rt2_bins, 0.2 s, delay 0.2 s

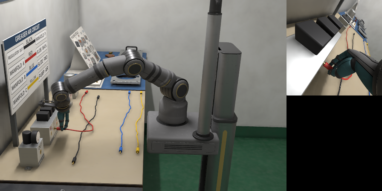R 552 93 870, 8 14 -99, -8 -99 -14, 6, tips 11 28 105, 20 48 106, 3 47 105. Base. Camera 192 1479 1558, 0 -94 -35, -100 -1 3

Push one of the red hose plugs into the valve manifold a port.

0 129 128 128 128 128 128 255 128 128 128 128 128 128 128 128 128 128 128 128
